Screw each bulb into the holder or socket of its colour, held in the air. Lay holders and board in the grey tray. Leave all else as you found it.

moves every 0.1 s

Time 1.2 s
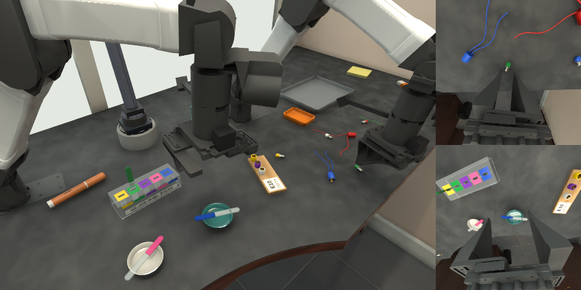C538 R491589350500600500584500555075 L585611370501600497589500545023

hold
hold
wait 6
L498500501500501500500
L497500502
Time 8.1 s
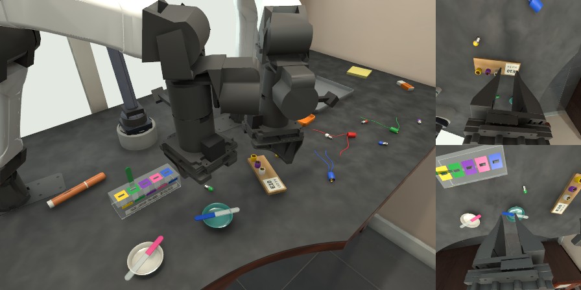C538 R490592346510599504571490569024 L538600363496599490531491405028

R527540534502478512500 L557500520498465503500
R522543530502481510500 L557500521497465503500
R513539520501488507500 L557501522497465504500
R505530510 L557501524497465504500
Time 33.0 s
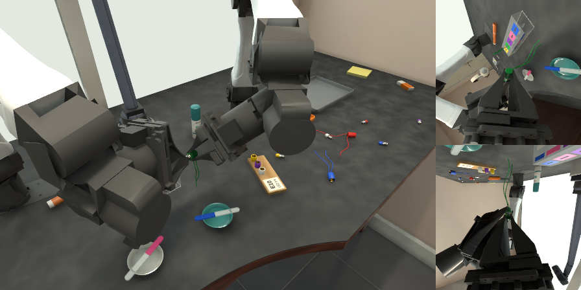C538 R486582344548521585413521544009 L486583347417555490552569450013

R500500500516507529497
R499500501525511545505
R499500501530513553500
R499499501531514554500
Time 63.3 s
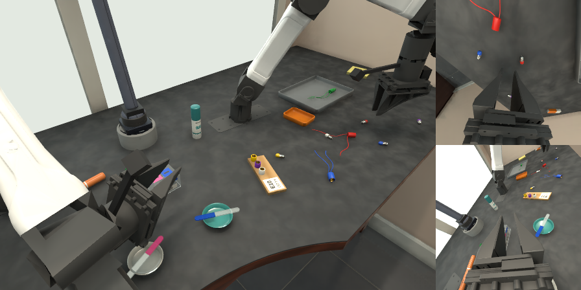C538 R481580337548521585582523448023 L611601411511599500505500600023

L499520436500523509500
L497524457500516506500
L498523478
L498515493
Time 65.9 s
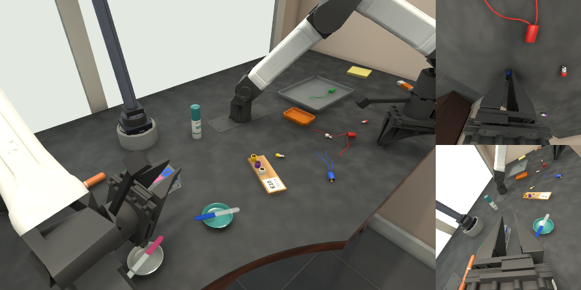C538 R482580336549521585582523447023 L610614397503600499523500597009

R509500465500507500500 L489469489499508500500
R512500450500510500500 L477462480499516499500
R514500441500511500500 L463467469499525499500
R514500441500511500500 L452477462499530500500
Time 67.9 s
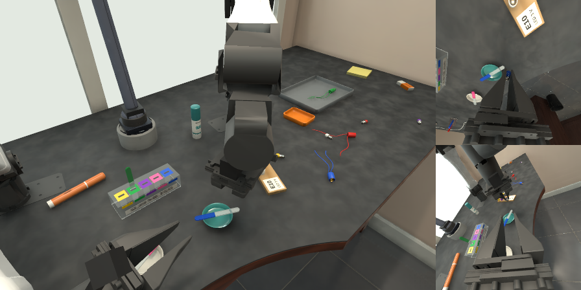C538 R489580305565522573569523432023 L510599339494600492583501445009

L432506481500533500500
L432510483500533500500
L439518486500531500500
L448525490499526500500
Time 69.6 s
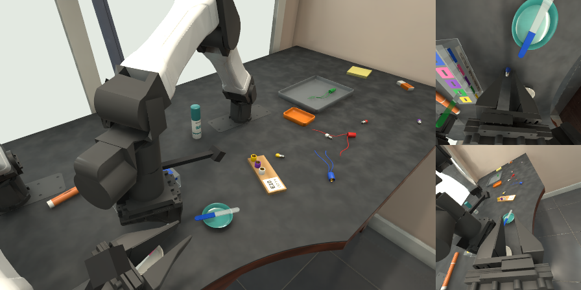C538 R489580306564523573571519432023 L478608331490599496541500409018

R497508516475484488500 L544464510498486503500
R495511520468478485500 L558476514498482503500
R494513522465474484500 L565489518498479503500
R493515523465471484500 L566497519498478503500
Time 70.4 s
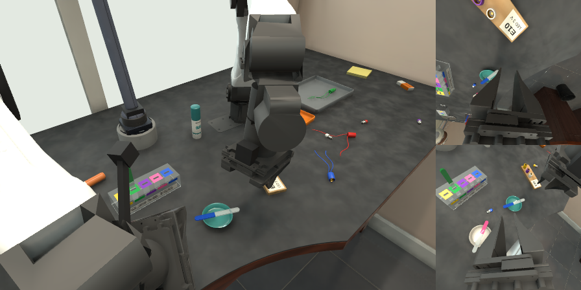C538 R484590321531565569589454504023 L523599343488598484580500439028

R491515516471462486500 L561503526497479503500
R491514515472460488500 L560503526496479502500
R492514513475459491500 L559505527496479502500
R493513511476457493500 L558507529496480501500
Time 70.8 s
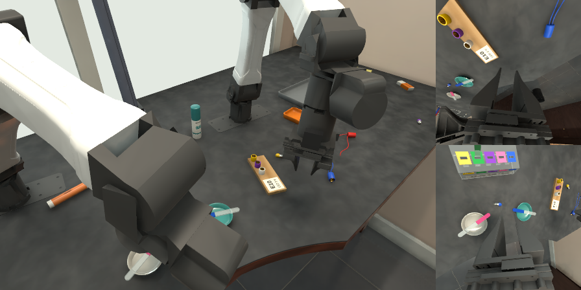C538 R481595327511584553564454561023 L546600353491597476593499464028

R494511510478456495500 L553513529497481501500
R495510509480456496500 L547518527497482501500
R497510508480455495500 L532522519497487501500
R499511507479456493500 L515522509
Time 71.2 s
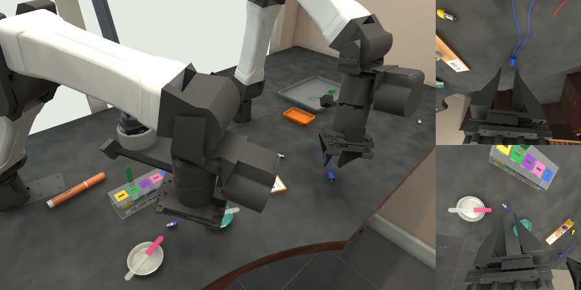C538 R479599330493596528515473595023 L564606363497596471599499485028

R501515507479456492500 L504515503
R503519507480459492500
R502522504486472495500 L500502500
R501521501493486497500
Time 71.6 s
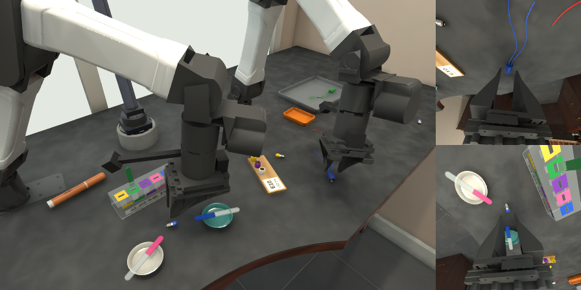C538 R480606333495600500464498593023 L565610363497596471599499487028

R500515500
hold
hold
hold
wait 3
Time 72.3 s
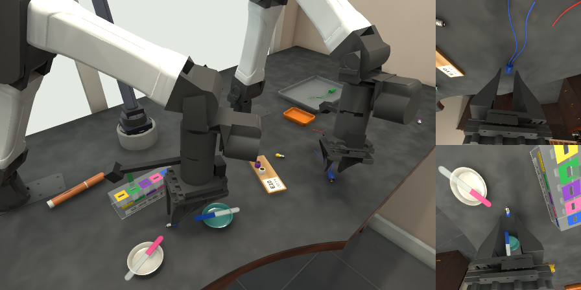C538 R480610333495600498461500592023 L565610363497596471599499487028

R500503500499499500500 L500504499
R500507500499498500500 L501507499
R500510499 L501510499
R500511499 L500510499
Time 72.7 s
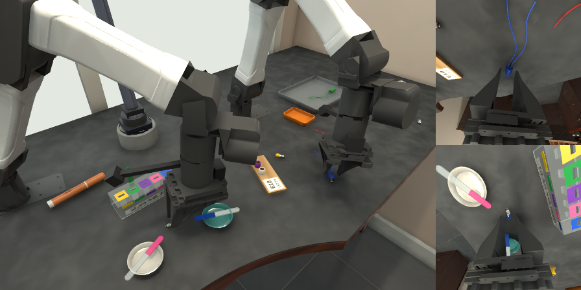C538 R480612333496600498460500591023 L565613363497596471599499487028

R500509500 L499509499
R500507500 L500507499
L500505500500500500500
hold
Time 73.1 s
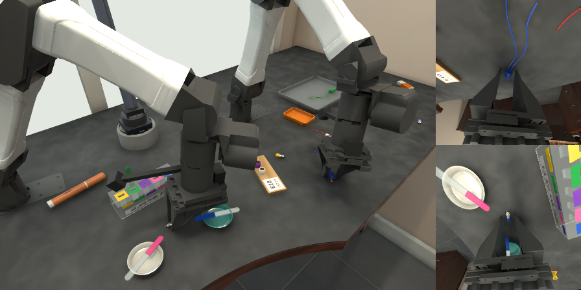C538 R480614333496600498460500591023 L565615363497596471599499487028

R500501500
R500501500500499500485 L500502500500500500472
hold
R500501499500500500500
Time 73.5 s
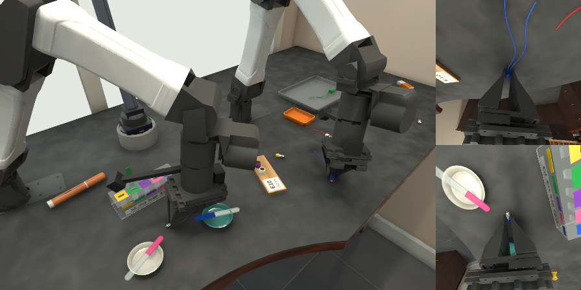C538 R480615333496600498459500591009 L565615363497596470599499487013

hold
R500500500500500500497
R500500500500500500504
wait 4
R501492500 L499493500
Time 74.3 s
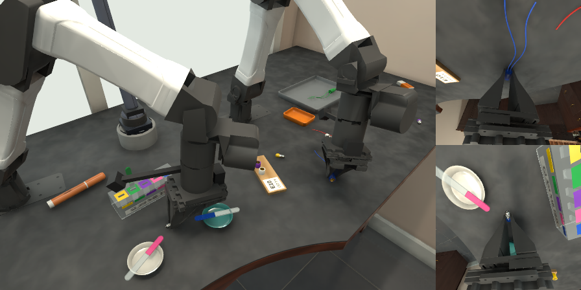C538 R480614333496600498459500591009 L565614363497596470599499487013

R501482500 L499481500
R500465500497504495500 L498461498499500501500
R499452500494509489500 L493446495497501501500
R499450499490516481500 L479442487490501502500
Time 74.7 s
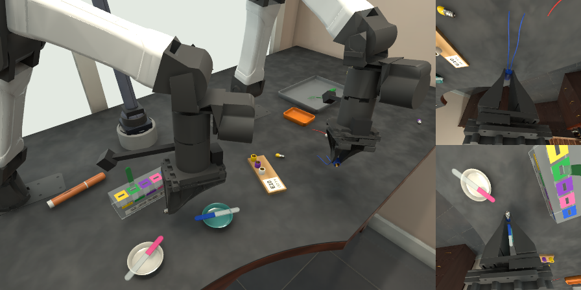C538 R480601333504600493466508594009 L564599362496595468599499486013

R498456498488521474500 L462448479484502503500
R497465498489525469500 L447465473478504506500
R497471499491526465500 L439480470475507509500
R497475499495526464500 L434491471475509511500
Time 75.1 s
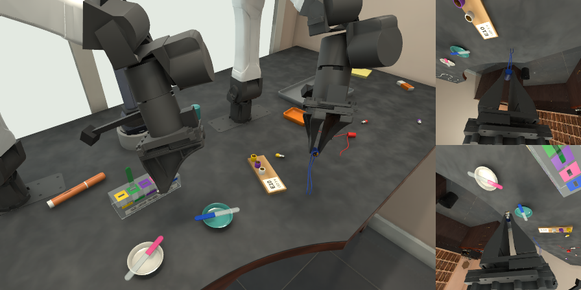C538 R479588332538588473505528596009 L544587352486581443598503480013

R497476499498526463500 L430495472476511512500
R496477499502525462500 L428496475478512514500
R495477499505524462500 L428497478479514516500
R495477499508523462500 L429497482481516517500
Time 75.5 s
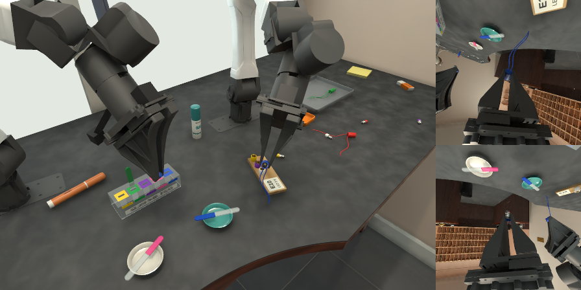C538 R477579332564564458546512588009 L517586342462557427592513462013

R495477499510522461500 L429497486483518517500
R494478500512520461500 L430495489485520516500
R492480500514518460500 L431494492486521516500
R493486502516516461500 L433494496488522516500
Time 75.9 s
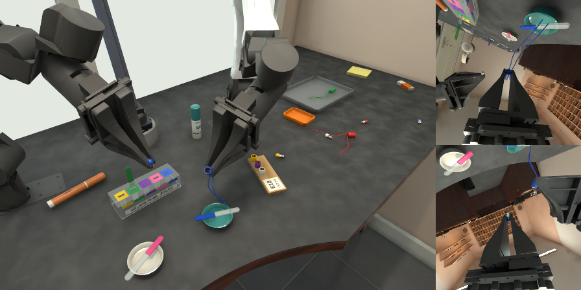C538 R475572332577535447563470572009 L492584338434532432575521437013

R494493505517515463500 L437495500490522515500
R498503508512510475500 L450497502493519512500
R502510509506504487500 L465498503496514508500
R503509507 L481500503
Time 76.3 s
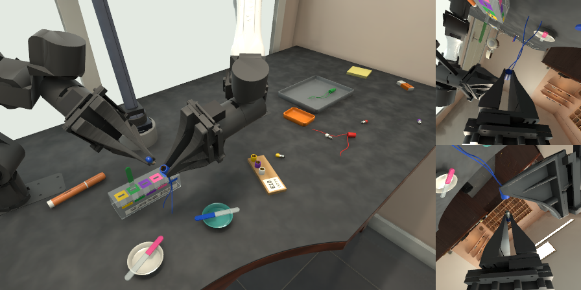C538 R474573334579521442558444559009 L474583338418516446557524421013

L492500502
hold
hold
hold
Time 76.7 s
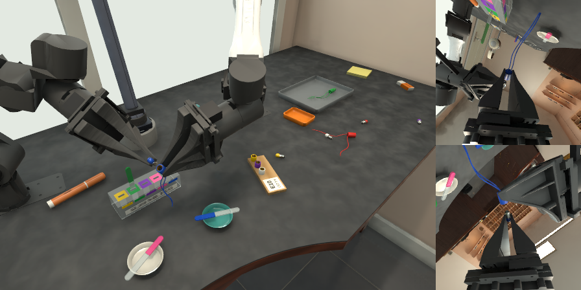C538 R474574335579520442558444559009 L474583339417516446556524420013

hold
hold
hold
hold
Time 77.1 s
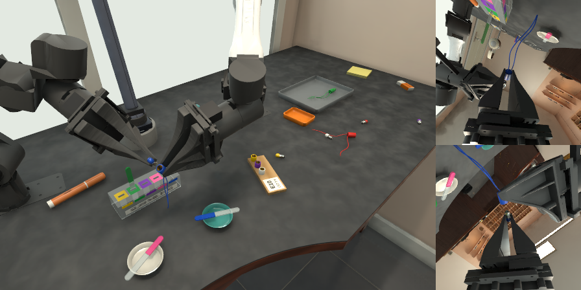C538 R474574335579520442558444559009 L474583339417516446556524420013

hold
hold
hold
R502504501501500500500
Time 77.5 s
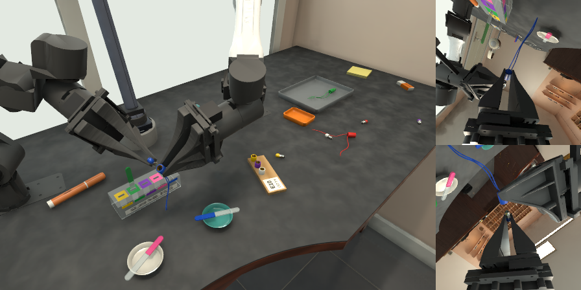C538 R474574335579520442558444559009 L474583339417516446556524420013

R503507502502499501500
R503507502
R502505502
R501505502
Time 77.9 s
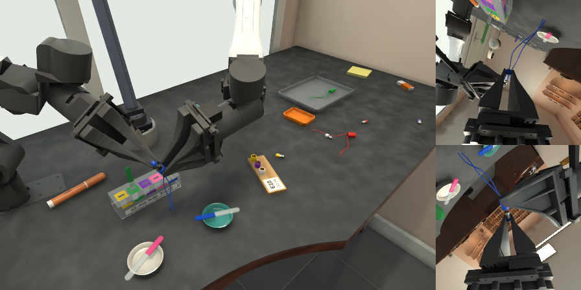C538 R475576336579522443558443559009 L474583339417516446556524420013

R501505503
R502505503
R502506503501501500500
R502505502502506503500
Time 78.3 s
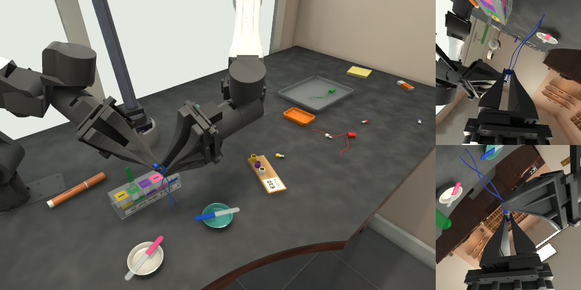C538 R476578336579522442559443558009 L474583339417516446556524421013

R502504502504511507500
R501503501506515510500
R500503501506517511500
R500502500506518511500
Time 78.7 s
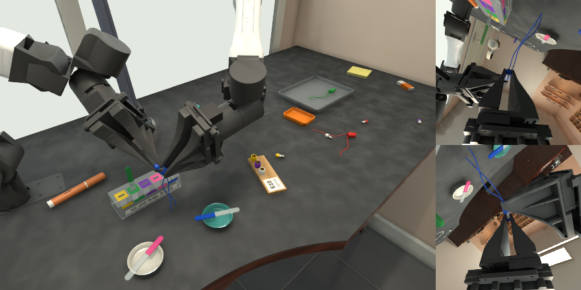C538 R476579336562535430576449540009 L474583339417517446556525421013

R499499499505517510500
R498496498503512507500
R497493496
hold
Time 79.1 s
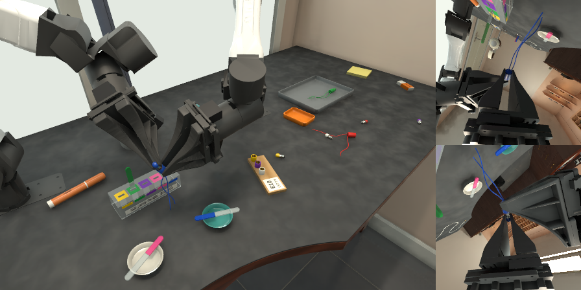C538 R476578336549544425584454528009 L473582339417515447555523420013

hold
hold
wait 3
R500496497499501499511
hold
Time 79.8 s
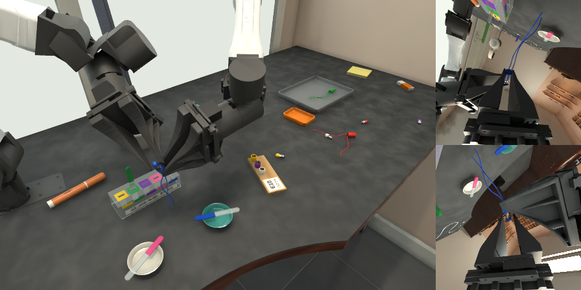C538 R476578336549543425584454528020 L473582339417515447555523420013

hold
hold
R499494496
R497487493499500501500
R495484490498495509500
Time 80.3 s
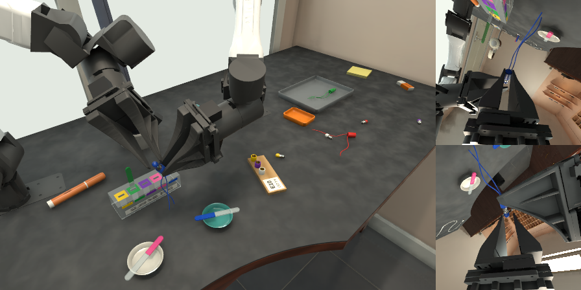C538 R475575334549543424584455529020 L473582339417515447555523420013

R495485490497487523500
R496489492496479534500
R497493495496475538500
R496498497497472538500
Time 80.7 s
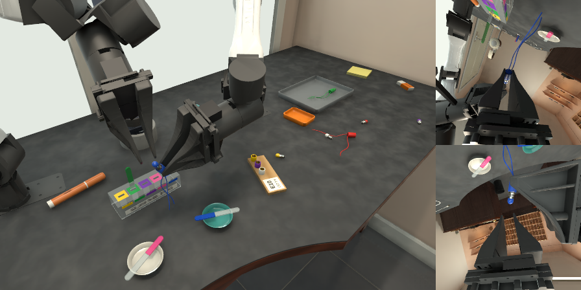C538 R474571331547560435584493553020 L473582339417515447555523420013

R497500498498470537500
R498502499499468535500
R498502500500466533500
R498502500502463531500
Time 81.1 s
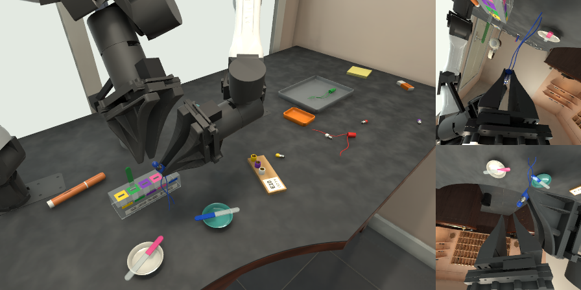C538 R474571331539579453550525583020 L473582339417515447555523420013

R499502501503461528500
R499502501505459524500
R499502501506458521500
R499502501507457518500
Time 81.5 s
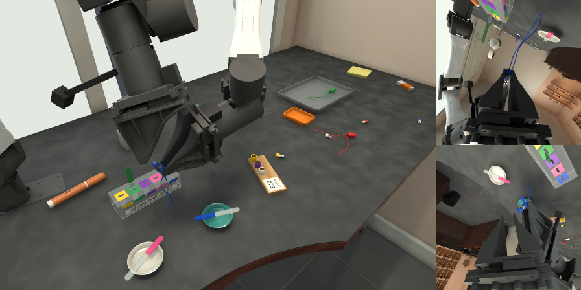C538 R473572331532592478492526596020 L473582339417515447555523420013

R499502501508456514500
R499501501510454510500
R500500501512454505500
R500500501512455500500
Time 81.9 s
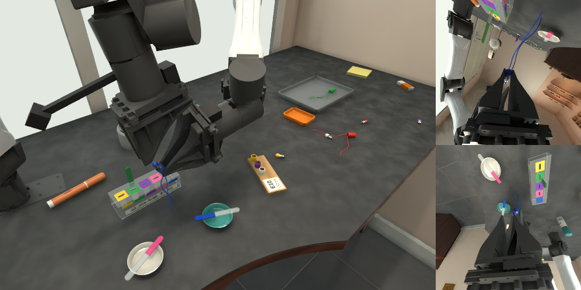C538 R473573332525596508436510577020 L473582339417515447555523420013

R500501502513455495500
R501502502513456490500
R502503503514457486500
R503505505512465485500
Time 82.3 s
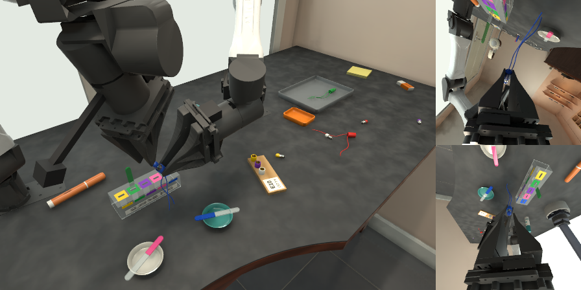C538 R474574333524589538406512532020 L473582339417515447555523420013

R504509507508476488500
R503510507505487493500
hold
hold
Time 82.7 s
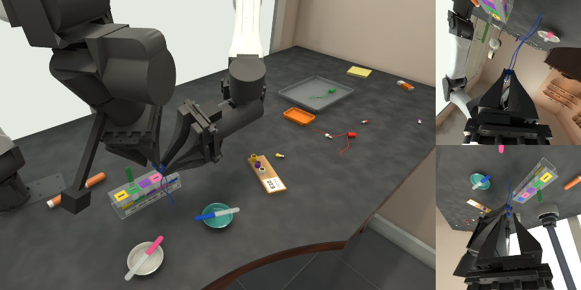C538 R475576335525584547403519517020 L473582339417515447555523420013

hold
R500500500
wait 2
R501503502496489492503
R502507504492479486500
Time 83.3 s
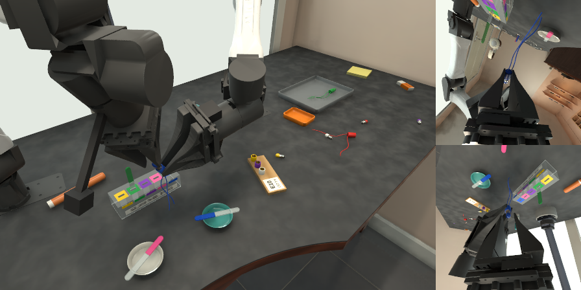C538 R475577335526584547403524509023 L473582339417515447555523420013

R502507504492478486500
R502505503494484490500
R502503502497491494500
R501501501499496498485
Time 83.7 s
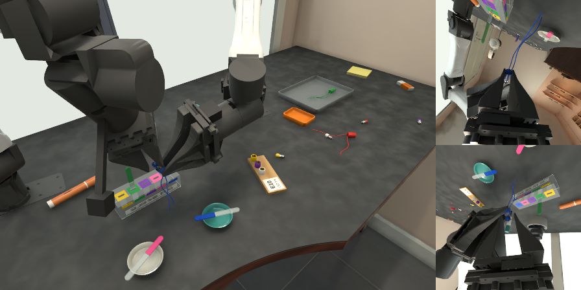C538 R476579336527584546407536489023 L473582339417515447555523420013

R500500500
R500500500500500500500
hold
R499500500501504502500
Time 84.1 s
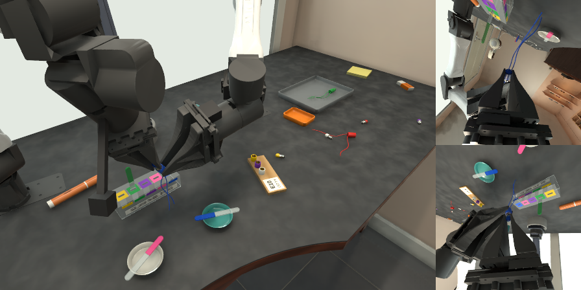C538 R476579336527584546407536489009 L473582339417515447555523420013

R499501500506521511497
R499501500512540522500
R499501500516552529500
R499501500517556531500
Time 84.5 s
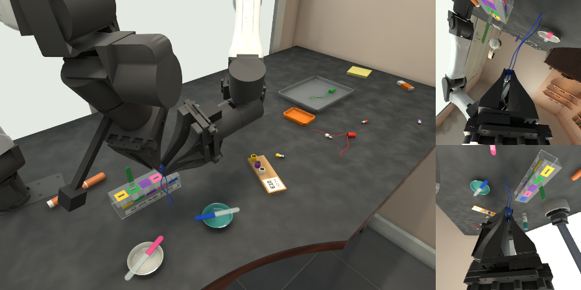C538 R475579336527585546409507541009 L473582339417515447555523420013

R499501501517556530500
R499501502518555530500
R500500501518556530500
R500500501518556531500
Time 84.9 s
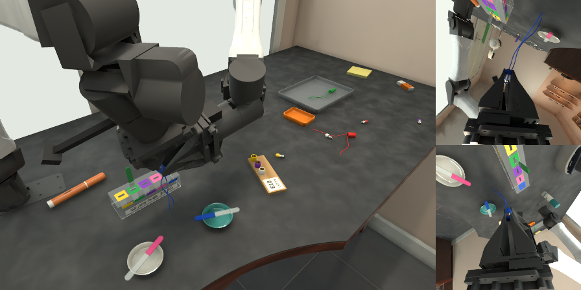C538 R475580336527585545464465587009 L473583339417515447555524420013

R500500501518557531500
R500500501518557530500
R500500500517556530500
R500500500517556530500
